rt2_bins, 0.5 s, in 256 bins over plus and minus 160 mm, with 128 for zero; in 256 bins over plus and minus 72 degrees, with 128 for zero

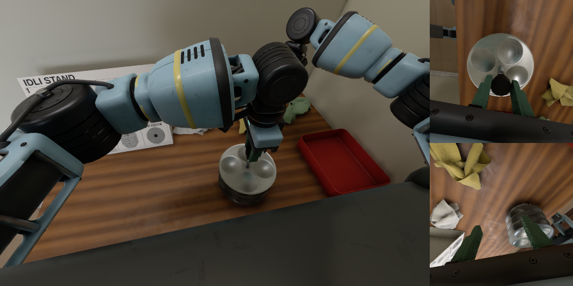R 545 -265 205, -23 33 -92, -80 -59 -1, 70. L 369 -151 212, 1 0 -100, 100 -8 1, 32. Base. Camera 155 -14 564, 58 -12 -80, -20 -98 0

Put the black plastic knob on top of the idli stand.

0 128 128 128 128 128 128 92 128 128 125 128 128 128 254 128 128 128
